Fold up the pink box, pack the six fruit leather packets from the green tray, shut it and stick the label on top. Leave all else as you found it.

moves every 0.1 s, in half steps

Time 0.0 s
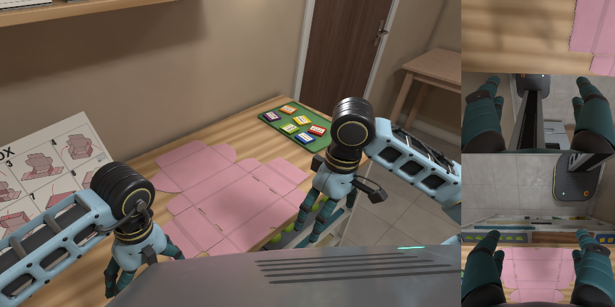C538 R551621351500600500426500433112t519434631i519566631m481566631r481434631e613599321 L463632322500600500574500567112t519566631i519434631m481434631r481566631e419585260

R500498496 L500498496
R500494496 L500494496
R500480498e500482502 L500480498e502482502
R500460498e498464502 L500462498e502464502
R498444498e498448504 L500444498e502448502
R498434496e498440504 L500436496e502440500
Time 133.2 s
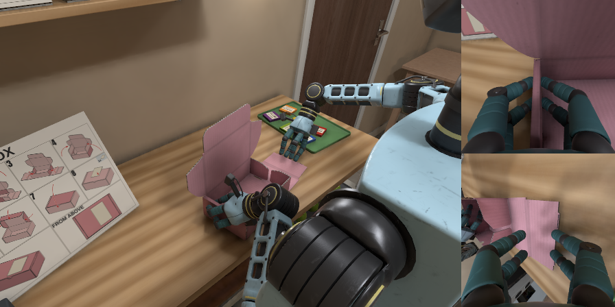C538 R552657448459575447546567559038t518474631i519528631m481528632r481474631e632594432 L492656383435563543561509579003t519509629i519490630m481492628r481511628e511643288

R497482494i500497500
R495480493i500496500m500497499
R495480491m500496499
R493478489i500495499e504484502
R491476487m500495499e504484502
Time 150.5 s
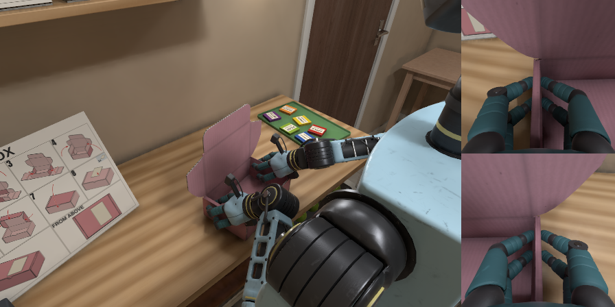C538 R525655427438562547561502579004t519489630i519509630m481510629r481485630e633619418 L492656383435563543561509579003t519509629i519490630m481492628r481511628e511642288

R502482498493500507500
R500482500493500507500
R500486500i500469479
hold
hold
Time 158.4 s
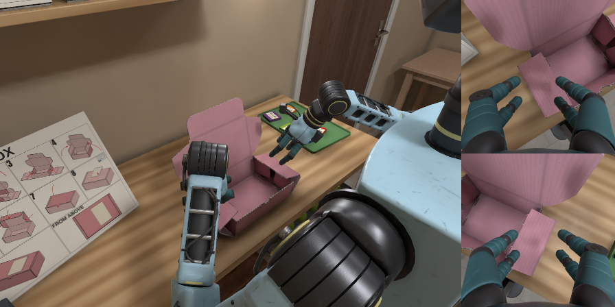C538 R541634425455588514533502594060t519462631i519538631m481538631r481461631e636615420 L487634376498589545599496512050t519533631i519466631m481466631r481534631e489633291

R584466501477422465500t500493500i500507500m500508500r500494500 L478472443492600479500t500495500i500505500m500505500r500495500e395408431
R595468498490432461500m500506500 L472472445510600481500t500496500i500505500m500505500r500495500e432428424
R611470494503442456500 L469472447524600482500t500498500
R628470491511448451500e545430513 L469474452532602483500t500490498i500515497m500515497r500485497
R638472490513450449500e553414508 L470476459534602483500t500497499i500505499m500505499r500495499e476466477
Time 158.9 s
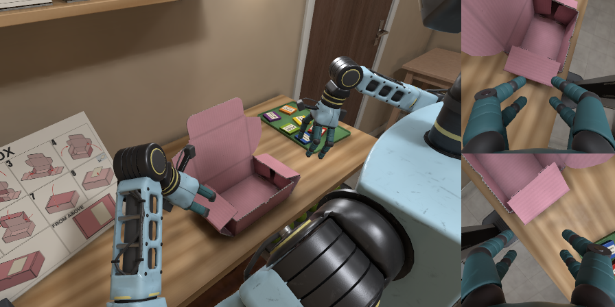C538 R563628424480598496490502599073t519455631i519544631m481544631r481455631e645602424 L482629365539583539582489443031t519525630i519477630m481477630r481524630e475620279

R636474490515454451500 L470478461534602483500t500501500i500498500m500498500r500501500e463450490
R599482492510468463500 L470478463534600483500t500504501e452434499
L470478465532594483500r500504501e453432511
R522494498 L477482473523568488500i500498501e466450513
Le481472510
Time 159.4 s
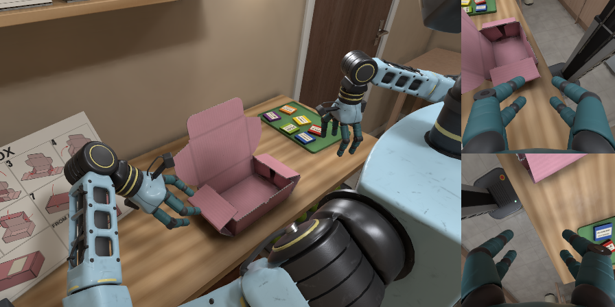C538 R578625423500600500472500596073t519455631i519544631m481545631r481455631e653590423 L477625359567571521531499405039t519528631i519472631m481472631r481527631e467609279

hold
hold
hold
L502500498500500500500
hold
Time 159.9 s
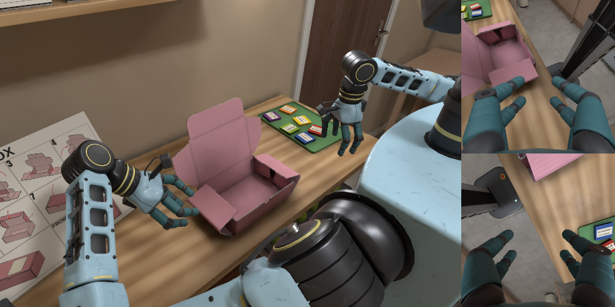C538 R579625423500600500472500596073t519455631i519544631m481545631r481455631e652590424 L477624358568570520528500404040t519528631i519472631m481472631r481528631e466608279

R498502500498502502500t500504500i500496500m500495500r500504500 L500502500498496498500t500506500i500494500m500494500r500507500
R485508510483516508500 L495508506488480485500t500508500i500492500m500492500r500508500
R470514521466532515500t500504500i500496500m500495500r500504500 L491514513473460471500r500507500
R459518530454544519500t500504500i500496500m500495500r500505500 L488520519464446460500
R454520533450550521500t500504500i500495500m500496500r500505500 L486524523458438455500
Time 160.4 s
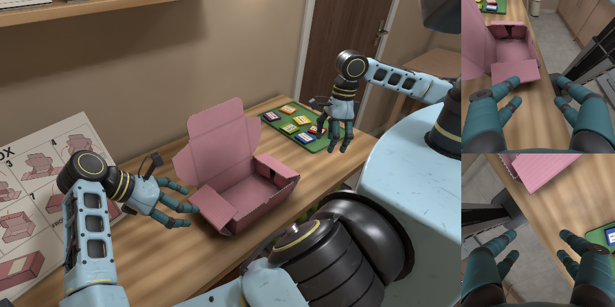C538 R573628426491598482489517598063t519461631i519540631m481538631r481461631e652592424 L475626361574562526546480414054t519535631i519465631m481465631r481535631e467609279

R452520533449552523500t500500499i500499500m500499500r500501500 L486524523456436455500
R452520531449552525500t500507499i500489499m500489499r500510499 L486524521456436455500
R452520533449552525500t500501500i500499500m500499500r500501500 L486522521458436455500
R452520533449552525500t500508500i500489499m500489499r500511499 L486522521459436453500
R452522533449552523500t500499500i500503500m500503500r500498500 L486524521459436453500
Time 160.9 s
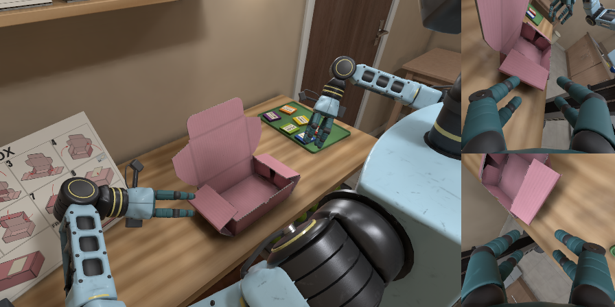C538 R563632433464582456517552583048t519467631i519531631m481530631r481469631e650599423 L472631366576548543564440453055t519536631i519464631m481465631r481535631e469612277

R452524531449552523500i500503500m500504500 L488524521459436453500
R452524531449552523500 L488524523458436455500
R453524529449552525500 L488526523456436455500
R453526529449552525500 L490530523456436455500
R455530527449552523500 L494534523458438455500
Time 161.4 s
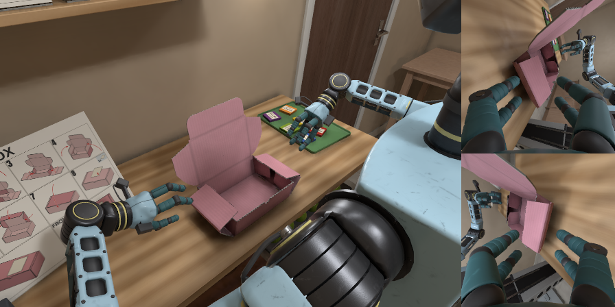C538 R552636439435555448531582549056t519464631i519536631m481536631r481465631e647608419 L469637372566541563550413504055t519536631i519464631m481465631r481535631e471613272

R458538518453544523500 L498538520468448458500
R463546508459534522500 L502540518482460462500
R468558499467520523500 L508550517497476470500
R473562489476510522500 L514556516509488475500
R474554481484504518500 L520550518512496481500
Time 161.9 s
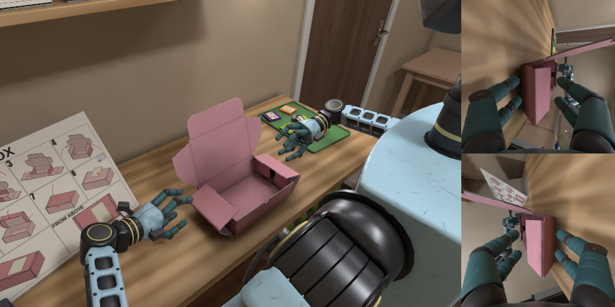C538 R544646440419530450523595520056t519464631i519536631m481536631r481464631e642619414 L470646376561531573524405520055t519536631i519464631m481465631r481535631e475618270

R474538475489502513500 L526536521511498487500
R473520473493502509500 L530518523509500491500
R473506471495500506500 L532506523
R475494473497500506500 L530496521504500496500
R474488475498500504500 L528488521502500496500
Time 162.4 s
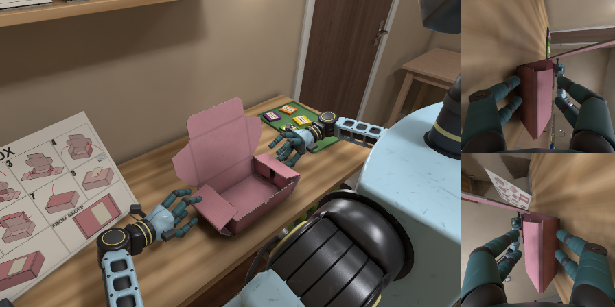C538 R538649435417523449517597515056t519464631i519536631m481536631r481464631e638624411 L476649381562523575518403515055t519536631i519464631m481465631r481535631e479623274

R476480477498500504500 L526482519504500496500
R478476480496500504500 L524476519504500496500e497498506
R480474478 L524476517
R478478478498500504500 L524476519502500496500
R476480475498500504500 L528480521
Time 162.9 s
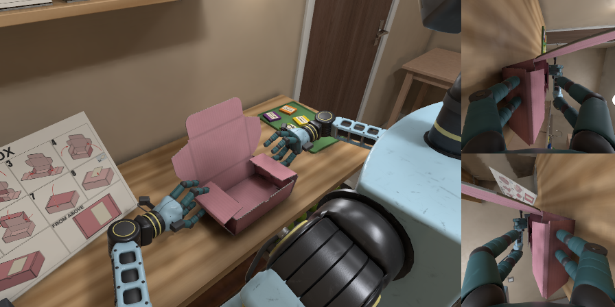C538 R534645431417520448515598513056t519464631i519536631m481537631r481464631e637625410 L481645385563520575516402513055t519536631i519464631m481464631r481535631e479623275

R474484475 L528484521
R482490482 L520488516m500500501
hold
Rm500498500 Lm500501501
R498498496
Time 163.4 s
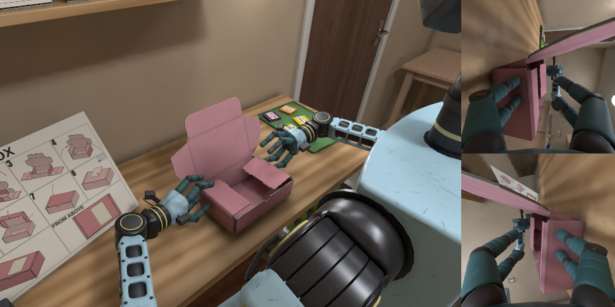C538 R531644429417519448515598513056t519464631i519536631m481538631r481464631e636626410 L484643388563520575516402513055t519536631i519464631m481462631r481535631e479624276

Rm500497501 Lm500503500
hold
Rm500496501
Lm500503500
Rm500496500
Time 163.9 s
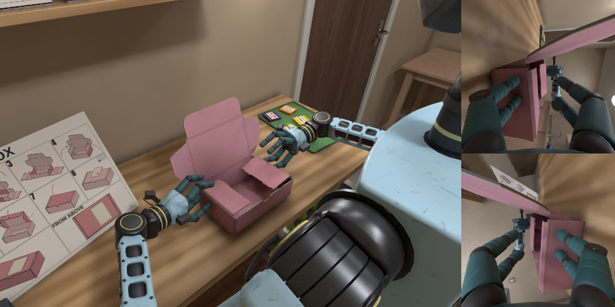C538 R531644429417519448515598513056t519464631i519536631m481537632r481464631e636626410 L484643388563520575516402513055t519536631i519464631m481463631r481535631e479624276

R500502496502504498500 L504504498500496502500m500503500
R501512494513516491500 L504516496495486514500
R501522492524526486500t500501500i500499500r500501500 L507524495489474525500t500499500i500501500r500499500
R501522488530532481500 L509524495486468533500
R501518488534532479500 L511518495486468537500
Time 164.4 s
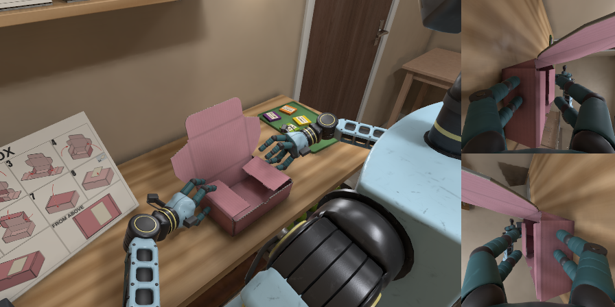C538 R530647428413533463526594522054t519465631i519535631m481534631r481465631e642624408 L484647388548533581527406522054t519535631i519465631m481466631r481535631e478621271

R497512488536530480500 L512510499484470539500
R495508487538528480500t500505500i500495500m500494499r500505500 L512506501486472541500t500495500i500505500m500506500r500495500
R496506485538526480500m500495500 L514504503486472541500m500501500
R496504485538524482500t500505500i500495500m500500499r500505500 L516502504488476541500t500495500i500505500m500499500r500495500
R496502485540522482500t500505500i500495500m500502500r500505500 L516502504488478541500t500496500i500505500r500495500
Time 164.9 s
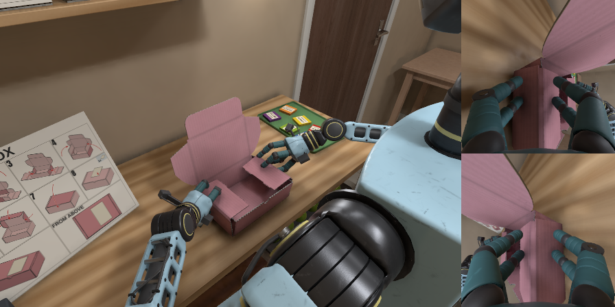C538 R530650426415552491545580540044t519470631i519530631m481531631r481470631e650616411 L486650388520552583547420538044t519530631i519470631m481467631r481531631e474613266

R493504487540520482500i500493499m500493499r500507499 L512504505488480541500t500496500i500507499m500509499r500493499e535550512
R495506489540520482500t500503499i500493498m500490499r500507498 L508508505487480543500t500497499i500507498m500511498r500492498e552568518
R495508493540518482500t500505499i500492498m500488498r500509498 L504510502487480543500e562576523
R494508495538516482500e470556461 L502510502485480543500i500503499e564572527
R494510495536514480500m500491499e464558456 L502514502484484541500r500491499e565566533
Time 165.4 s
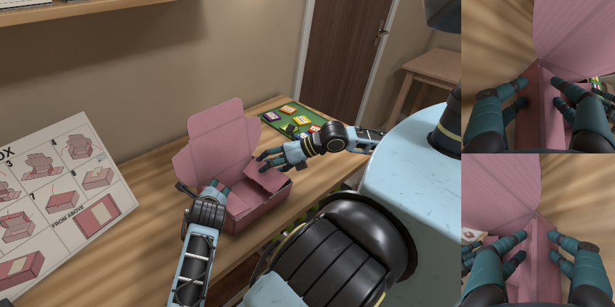C538 R529650425422561517559561553028t519477630i519521629m481526630r481473630e647622407 L488649389494560580562439550033t519526630i519477630m481475630r481532630e482624269

R494512497534512479500r500508499 L502518504484486539500e565560535
R494514499534512479500t500501500i500498500m500491499r500510499 L499522506482488536500m500502500e561554535
R494516501532510479500t500502499i500497499m500490497r500512498 L499526506482490536500
R494520503530508479500t500503499i500496499m500489497r500513498 L497530508480492534500
R493524505530506479500i500496499m500489497r500514498 L497532508480492534500
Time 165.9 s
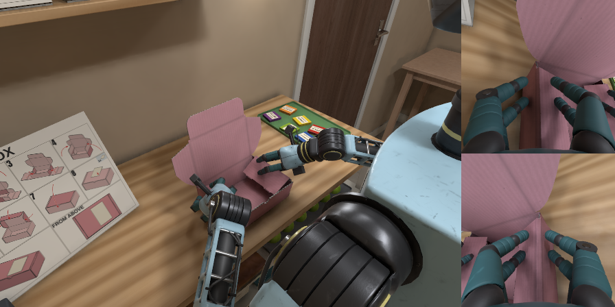C538 R529650424430563535568542560023t519479629i519518629m481524630r481472630e641629402 L488649389476561575569457558032t519526630i519477629m481477629r481534629e492633275

R493526507528506479500 L495534508480494534500
R493530507528504481500 L493536507481494532500
R495534508526504481500 L493540507481496532500
R495536510526504481500 L493542507481496532500
R495538510524504480500 L491544507481496530500
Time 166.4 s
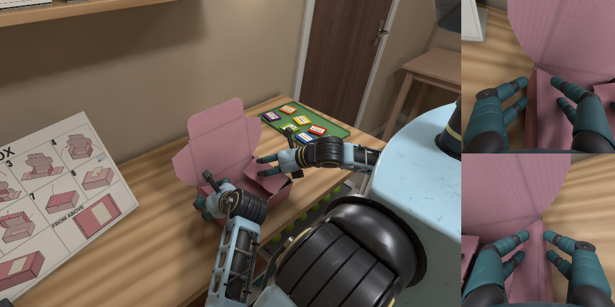C538 R529649423436560549572525564019t519480629i519515628m481521630r481470629e637632399 L489648389461559571574474562032t519526630i519477629m481477629r481539629e495636279

hold
Rm500493498
hold
R497540514505502486500
hold
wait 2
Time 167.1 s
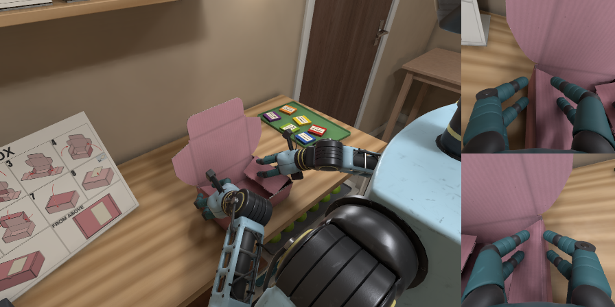C538 R528649423438558552573521565019t519480629i519515628m481521630r481470629e636633398 L489648389458557571575477563032t519526630i519477629m481477629r481539629e496636280

hold
hold
hold
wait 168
R497528510503502490500 L491534505489498509500
R499518506503502494500t500497501i500503501m500497499r500512500 L494522503491498507500t500501500i500498500m500498500r500486501
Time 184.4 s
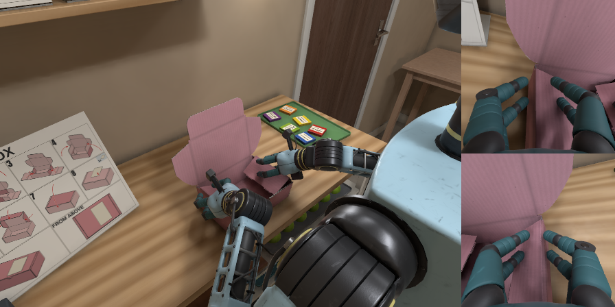C538 R528649423438559552573520565019t519480629i519515628m481521630r481470629e636633398 L489648389458557570575477563032t519526630i519477629m481477629r481538629e496636280

R500508504500500496500t500491502i500511503m500505501r500504501 L496510502496500504500t500505501i500493501m500493501r500491502e499498494
R502498502498498500500t500486502i500518503m500512501r500496502 L496500498498500500500t500508501i500489501m500489501r500496502e495494491
R501494506475492507500t500488501i500517502m500513501r500495501 L492496497502506480500t500508501i500490501m500490501r500498501e498492482
R503492510452486517500r500494501e535478512 L490494497506512458500i500493501r500498501e497490474
R505490513433480523500i500505500 L488494497510518439500r500498501
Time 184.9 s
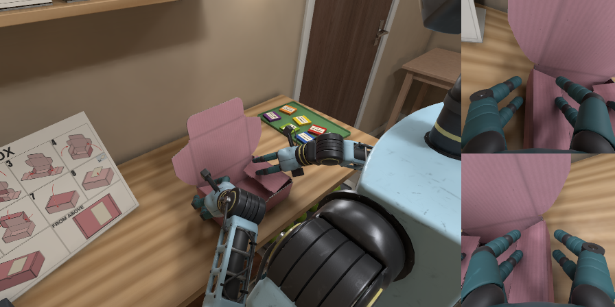C538 R528648424433562542570532564052t519466631i519533631m481533631r481466631e639632400 L488647389467560573574468560052t519535631i519467631m481466631r481536631e495635277

R507490511423478528500r500498500 L488492495514522429500
R508488515420476530500r500501500 L486492495516524423500
R508490519418476530500t500499500i500501500m500501500r500500501 L482494496516524421500t500501500i500499500m500499500r500501500
R511492525424472530500i500501500r500499500 L479496494516528423500
R515496530431468529500r500499500e496488518 L475498491516532429500
